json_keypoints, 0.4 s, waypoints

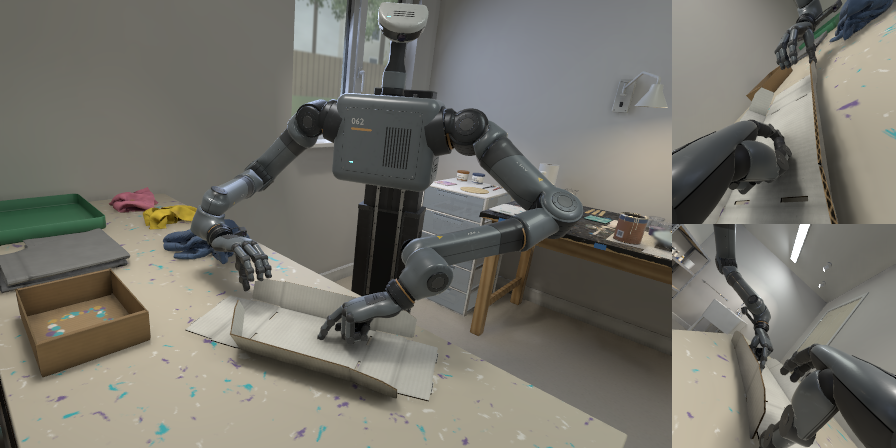R 456 -177 60, 27 57 -78, 31 71 63, 77, tips 17 0 124, 28 93 125, 6 94 124, -17 94 121. L 502 90 0, 9 -15 -98, -47 86 -18, 0, tips 35 -77 94, 30 -110 121, 6 -40 65, -13 -38 60. Base. Camera 1172 295 482, -89 -34 -31, -38 92 7
{"right": {"points": [423.9, -245.4, 153.8, 441.0, -212.0, 29.9, 471.2, -142.7, 90.8], "thumb": [16.5, -0.1, 123.9], "index": [27.8, 93.3, 124.8], "middle": [5.6, 93.7, 124.4], "ring": [-16.8, 93.7, 120.9]}, "left": {"points": [491.5, 108.3, 117.8, 497.1, 98.4, -2.1, 506.6, 81.2, 1.5], "thumb": [35.2, -77.3, 94.4], "index": [29.5, -110.0, 120.5], "middle": [5.6, -40.2, 64.7], "ring": [-13.1, -38.0, 59.5]}, "base": [0.0, 0.0, 0.000]}

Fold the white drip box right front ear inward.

{"right": {"points": [414.8, -204.4, 144.3, 431.3, -171.2, 20.1, 462.2, -101.4, 81.5], "thumb": [16.5, -0.4, 123.9], "index": [27.9, 93.3, 124.9], "middle": [5.6, 94.0, 124.4], "ring": [-16.9, 92.6, 120.9]}, "left": {"points": [493.9, 105.1, 99.4, 494.6, 103.8, -21.0, 504.2, 86.4, -19.1], "thumb": [35.2, -77.1, 94.5], "index": [27.5, -88.9, 125.6], "middle": [5.6, -40.2, 64.6], "ring": [-12.8, -38.0, 59.5]}}
